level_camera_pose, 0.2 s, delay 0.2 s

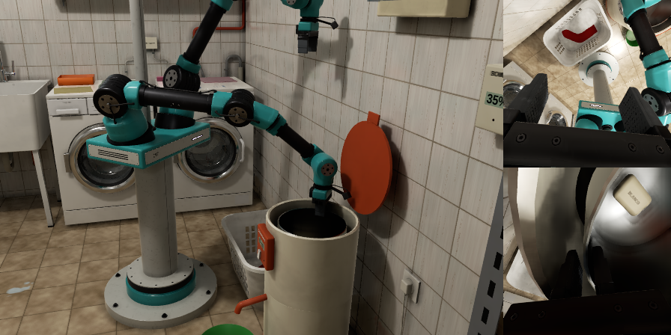R 278 722 1521, 0 100 1, -42 1 -91, 18. L 224 129 1769, 0 100 0, -45 0 -89, 94. Camera 1302, 0 34 94, 100 -1 0
R570680630500600501458501409018 L556532692500600500455500411094

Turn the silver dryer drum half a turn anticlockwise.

R569680630500600500459500409008
